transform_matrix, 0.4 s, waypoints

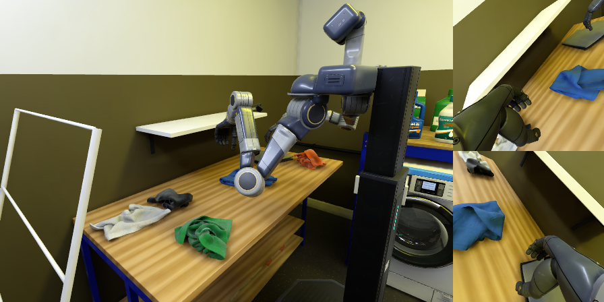R 539 -253 983, 0 0 -100, 81 59 0, 60, tips 15 10 124, 21 84 126, 4 84 125, -12 85 122, -28 87 109. L 413 254 1091, 8 -3 -100, -96 27 -9, 51, tips 15 -14 125, 21 -79 125, 4 -80 126, -12 -79 121, -27 -82 109. Base. Camera -324 948 1354, 71 -65 -28, -68 -73 -3
right matrix: -0.591 0.806 0.000 0.539 0.806 0.591 0.001 -0.253 0.001 0.001 -1.000 0.983; gripper: 0.060; thumb: 0.015 0.010 0.124; index: 0.021 0.084 0.126; middle: 0.004 0.084 0.125; ring: -0.012 0.085 0.122; little: -0.028 0.087 0.109
left matrix: -0.274 -0.958 0.084 0.413 -0.962 0.272 -0.028 0.254 0.004 -0.088 -0.996 1.091; gripper: 0.051; thumb: 0.015 -0.014 0.125; index: 0.021 -0.079 0.125; middle: 0.004 -0.080 0.126; ring: -0.012 -0.079 0.121; little: -0.027 -0.082 0.109
base: 0.000 0.000 0.000

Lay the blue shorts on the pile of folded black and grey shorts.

right matrix: -0.591 0.807 0.000 0.539 0.807 0.591 0.000 -0.253 -0.001 0.000 -1.000 0.923; middle: 0.004 0.084 0.126
left matrix: -0.273 -0.958 0.084 0.413 -0.962 0.271 -0.030 0.254 0.006 -0.089 -0.996 1.031; middle: 0.004 -0.080 0.125; ring: -0.012 -0.079 0.122
